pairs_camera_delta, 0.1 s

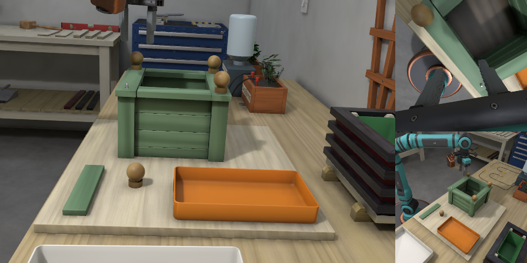R -141 -221 983, -6 95 32, 94 17 -31, 56. Camera 396, 6 -94 -33

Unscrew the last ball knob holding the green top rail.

position x=-12 y=-26 z=+70 rotation rx=-0.3 ry=+10.9 rz=+3.5
